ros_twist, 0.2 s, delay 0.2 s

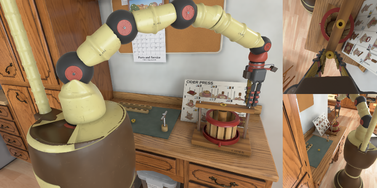R 614 -548 267, 1 1 -100, 86 51 1, 30. Base. Camera -343 -541 699, 76 52 -39, 53 -84 -9

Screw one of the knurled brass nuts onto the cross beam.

twist: {linear: {x: -0.002, y: -0.002, z: -0.007}, angular: {x: 0.00, y: 0.00, z: 0.00}}
gripper: {position: 0.020}
cmd_vel: {linear: {x: 0.000, y: 0.000}, angular: {z: 0.00}}
